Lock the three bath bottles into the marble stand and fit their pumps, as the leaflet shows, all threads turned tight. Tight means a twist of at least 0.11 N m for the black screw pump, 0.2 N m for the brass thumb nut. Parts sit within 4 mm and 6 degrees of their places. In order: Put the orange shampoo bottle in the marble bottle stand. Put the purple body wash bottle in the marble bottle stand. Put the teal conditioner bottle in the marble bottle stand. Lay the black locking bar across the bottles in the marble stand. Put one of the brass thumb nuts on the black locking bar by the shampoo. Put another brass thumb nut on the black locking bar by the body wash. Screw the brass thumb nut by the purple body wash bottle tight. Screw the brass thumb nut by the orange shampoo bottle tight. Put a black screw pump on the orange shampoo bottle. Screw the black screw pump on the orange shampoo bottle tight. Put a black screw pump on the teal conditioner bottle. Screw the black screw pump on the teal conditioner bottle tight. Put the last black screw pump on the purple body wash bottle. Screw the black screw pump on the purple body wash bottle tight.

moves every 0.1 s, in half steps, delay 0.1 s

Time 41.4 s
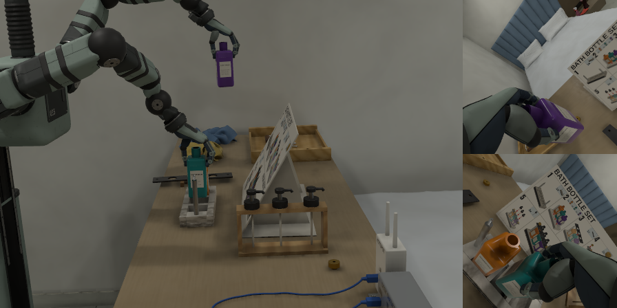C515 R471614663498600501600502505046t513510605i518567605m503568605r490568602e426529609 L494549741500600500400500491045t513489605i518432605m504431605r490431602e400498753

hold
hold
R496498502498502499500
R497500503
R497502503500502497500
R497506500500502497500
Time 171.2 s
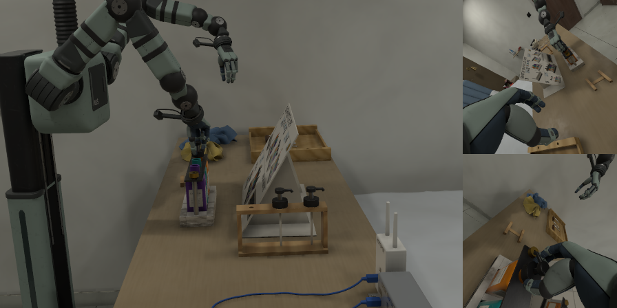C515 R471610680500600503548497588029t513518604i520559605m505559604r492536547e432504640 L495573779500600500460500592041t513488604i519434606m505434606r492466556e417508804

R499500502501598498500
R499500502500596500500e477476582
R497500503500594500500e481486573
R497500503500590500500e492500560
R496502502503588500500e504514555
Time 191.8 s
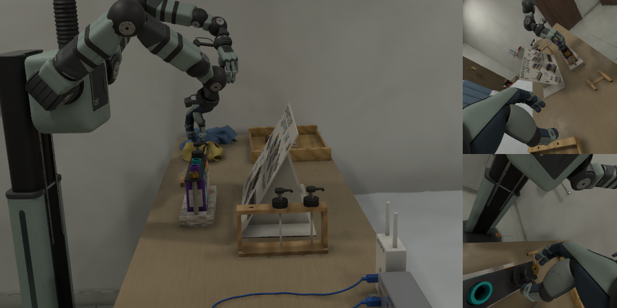C515 R471600680500600500431500572047t513510604i520569606m505569605r492534555e439514635 L495574779500600500460500592041t513488604i519434606m505434606r492466556e417508804

R496522499500456500500
R495536496500482500500
R497544495
R497542497
R498534499
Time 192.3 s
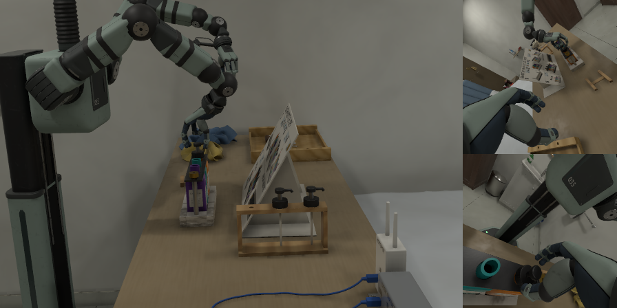C515 R471608679500600500413500549047t513510604i520569606m505569605r492534555e443519642 L495573779500600500460500592041t513488604i519434606m505434606r492466556e417508804

R498520499
hold
hold
hold
hold
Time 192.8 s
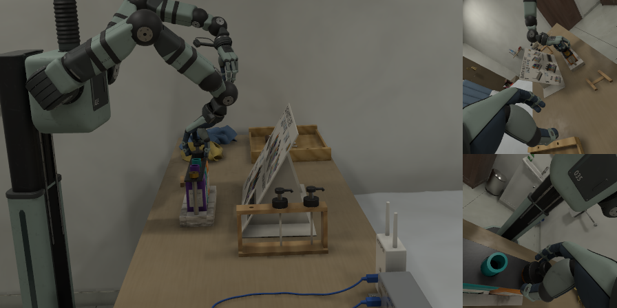C515 R471612679500600500413500550047t513510604i520569606m505569605r492534555e444520643 L495574779500600500460500592041t513488604i519434606m505434606r492466556e417508804

hold
Rt500504500i500497500m500497500
Rt500507500i500493500m500493500
Rt500510500i500490500m500490500
Rt500511500i500489500m500489500
Rt500504501i500494500m500494500
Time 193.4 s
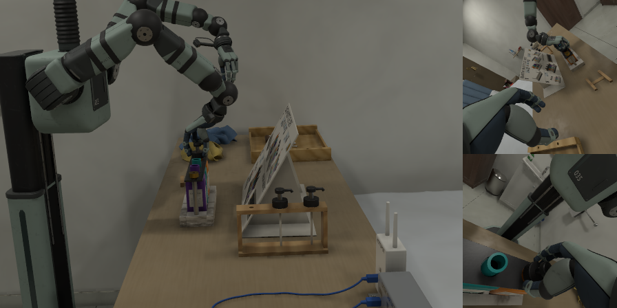C515 R471612679500600500413500550031t513517605i520560606m505560606r492534555e444520643 L495574779500600500460500592041t513488604i519434606m505434606r492466556e417508804

Rt500502499i500498499m500498499
Rt501511497i499495498m500495497r500500499
Rt502520494i498492497m500491496r500500497
R498498499500510500500t502522494i498490497m500490496
R497498500500534500500m500489496
R498498499500560500500i499489498r500500498
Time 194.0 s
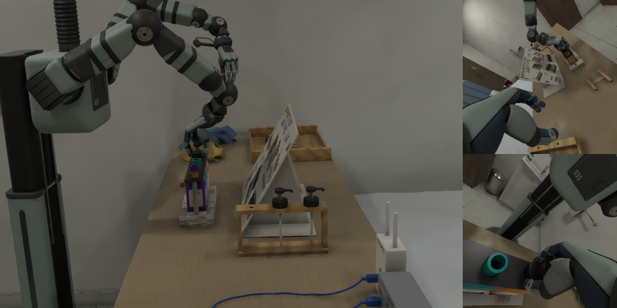C515 R471612679500600499416500554029t513518604i520559605m505560605r492534553e444520640 L495574779500600500460500592041t513488604i519434606m505434606r492466556e417508804

R497498497501584498500r500500498
R500500497500596500500r500500498e472498412
R500500497500602500500
R501500498500602500500r500500498
R501500498500602500500
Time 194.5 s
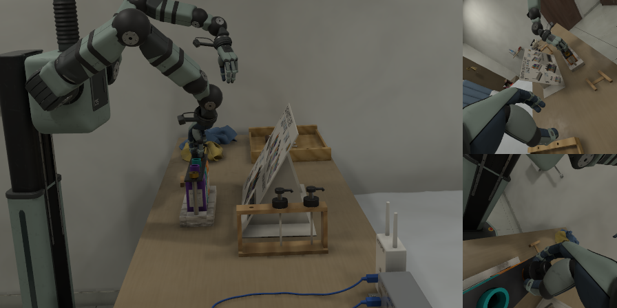C515 R471612680500600499481501598028t513518604i521558605m505559605r492534550e436518619 L495573779500600500460500592041t513488604i519434606m505434606r492466556e417508804

R503500497500602500500
R501500496500602500500r500501499
R501500496501602498500
R500498497500598497500
R500498497498596499500i498489497m500489497r500501499e513474563
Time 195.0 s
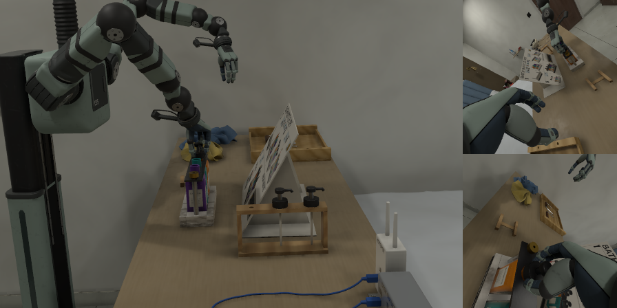C515 R471612680500600500566500575028t513518604i521559606m505559605r492535548e432513619 L495574779500600500460500592041t513488604i519434606m505434606r492466556e417508804

R501498498500590500500
R501498498503588500500t501518495i498490497m500491497
R498498499501586498500t501518496i498491498r500501499e514478628
R498498499500586500500
R497500497500590500500t501515497i498493499m500493498
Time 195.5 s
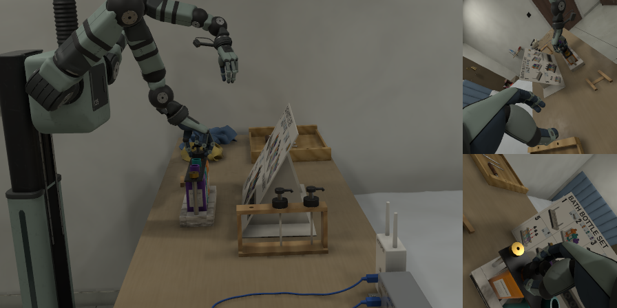C515 R472612679500600500600500504029t513517604i521558605m505559605r492536547e435507647 L495574779500600500460500592041t513488604i519434606m505434606r492466556e417508804

R497500497500596500500t502516496i498492498m500492497e504514605
R495500496500600500500t502518496
R495500496500602500500t502519495m499491497
R495500496500596500500t503520495i499491498
R495500496500578500500t505522494i499490497m499489496e518536528
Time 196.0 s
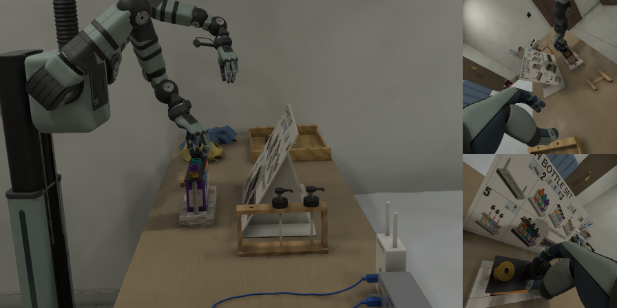C515 R472612679500600499567499426029t510518604i520558606m505560605r492536547e436513668 L495574779500600500460500592041t513488604i519434606m505434606r492466556e417508804

R494500495500554500500t507522494
Rt508521494
Rt509521494
hold
hold
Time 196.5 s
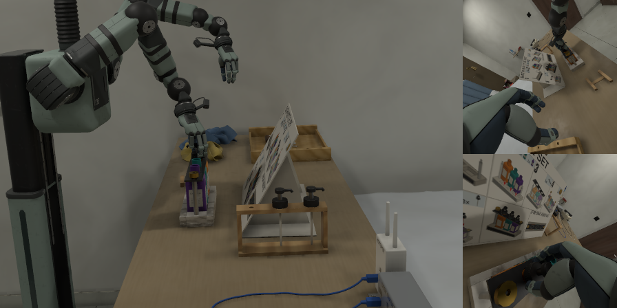C515 R472612679501600500541499409028t509518604i521557605m505560605r492536547e438516669 L495574779500600500460500592041t513488604i519434606m505434606r492466556e417508804

Rt505511498i498495499m500494498
Rt499500500i500499500m500499500
Rt500499500i500501500m500501500
hold
R496500499502500501500t501500500i500501500m500501500
Ri500501500m500501500
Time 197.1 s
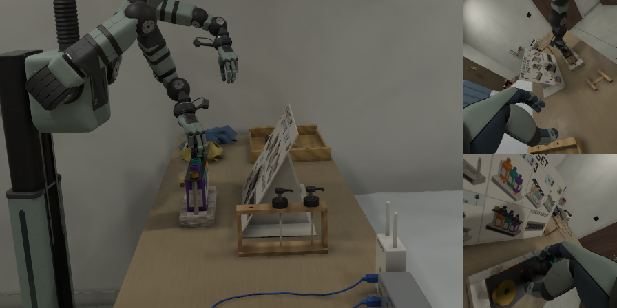C515 R471612678501600500540499408032t509516604i522559605m506562606r492536547e438516669 L495574779500600500460500592041t513488604i519434606m505434606r492466556e417508804

Rt500496500i500505500m500504500
Rt502492500i499511500m500507500r500499504
Rt503492500i498509500
Rt503497500i498505500r500499504
Rr500499505
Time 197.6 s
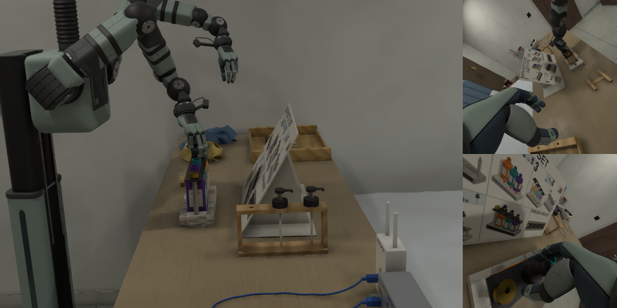C515 R471612679500600500540500408048t512508604i520569605m506569606r492535550e438516669 L495574779500600500460500592041t513488604i519434606m505434606r492466556e417508804

Ri500499500
Rr500499504
hold
hold
R497482497t500497501i500504500m499503500 L505498488500486500500t500503500i500497500m500497500
R498462496i500505500m499504500 L513496477500468500500t500504500i500495500m500496500
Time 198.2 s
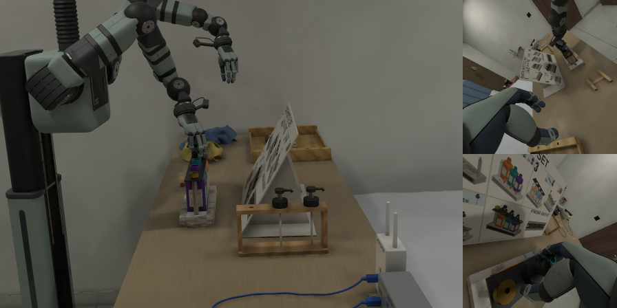C515 R471612679500600500540500409047t512509604i520568605m506569606r492534555e438515669 L495574779500600500459500591041t513488604i519434606m505434606r492466556e417508804

R498434493t500497500 L521494465500450500500
R499416486500496500500e460446483 L528494456501438498500
R499420457500486500500e450436464 L532494451503432500500
R499436426500478500500 L532494451502430501500
R502452403500472500500 L534494450500430500500
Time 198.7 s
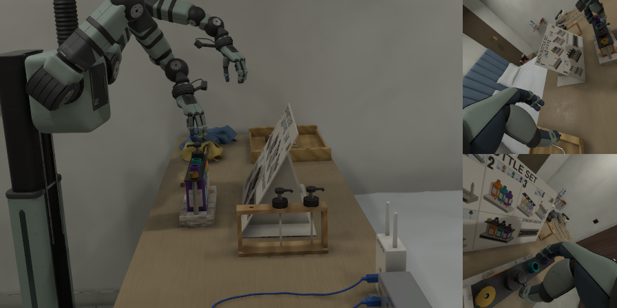C515 R471595673500600500546499411055t512506604i520573605m505573606r492534556e428501659 L503573770500600500420500560049t513491604i520429606m505430605r492466556e418504800

R503464393500468500500 L535496448500430500500
R502470390500466500500e469478381 L535496451500430500500
R500472393500468500500e463490376 L534494453501430498500
R500472393498468499500 L534494453501428498500
R500470393498466499500 L532494451500430500500
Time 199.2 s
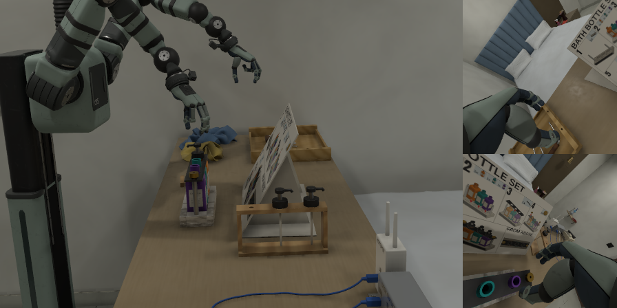C515 R473586646500600500570500428055t512506604i520573605m505573606r492534556e417495629 L513572757500600500400500501049t513491604i520429606m505430605r492466556e428497780

R501470392500466500500 L533494454500430500500
R499472391500468500500 L533496454500430500500
R499472391498468499500e422548384 L534496453501428498500
R500472393498466499500e428574383 L535496454501428498500
R499474401499468502500e441592392 L534496456500430500500
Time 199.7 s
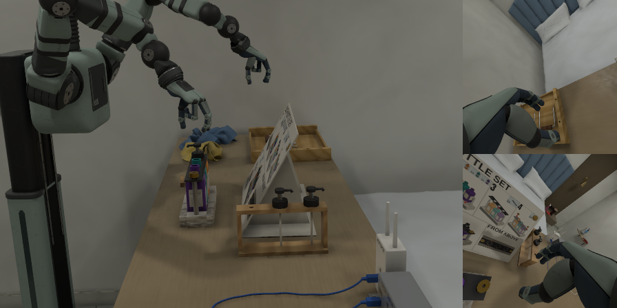C515 R474578618501600500588499453055t512506604i520573605m505573606r492534556e397505597 L522571745500600500420500440049t513491604i520429606m505430605r492466556e442502749

R499478413499472502500e458594416 L532498461500434500500
R498482436499480502500e473574444 L525498469500448500500
R498486459499486502500 L518496476501464498500e523588415
R497490485 L506494489500482497500e513552453
R496494499498498499500 Le507524482
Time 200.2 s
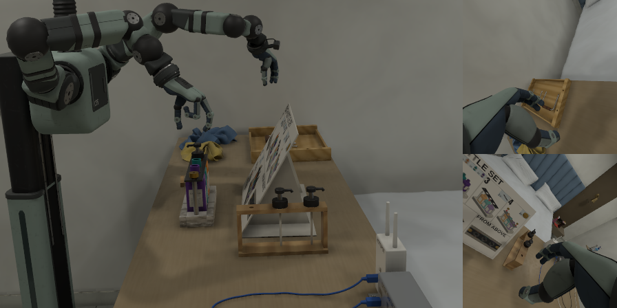C515 R475574600500600500596500471055t512506604i520573605m505573606r492534556e389521584 L530571735500600500456500410049t513491604i520429606m505430605r492466556e451522725

hold
hold
hold
hold
R499498504 L499500504
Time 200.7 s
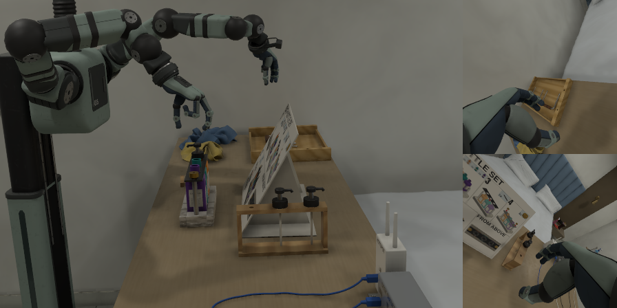C515 R474574600500600500596500471055t512506604i520573605m505573606r492534556e389521583 L529571735500600500456500410049t513491604i520429606m505430605r492466556e451522725

R501498506 L496502507
L496502507
hold
R497498503
hold
